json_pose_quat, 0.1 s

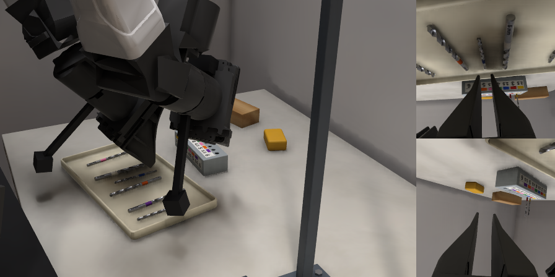R 441 -82 86, 71 48 -51, -58 81 -4, 17. L 373 16 31, 68 0 -73, -1 100 0, 13. Camera 84 -642 417, 46 77 -44, 86 -52 0
{"right": {"position": [0.441, -0.082, 0.086], "rotation": [0.476, -0.276, 0.825, 0.133], "gripper": 0.017}, "left": {"position": [0.373, 0.016, 0.031], "rotation": [0.365, -0.004, 0.931, -0.001], "gripper": 0.013}}

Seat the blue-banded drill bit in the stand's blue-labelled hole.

{"right": {"rotation": [0.475, -0.275, 0.825, 0.133]}, "left": {"position": [0.373, 0.015, 0.024], "rotation": [0.366, -0.004, 0.930, -0.003]}}
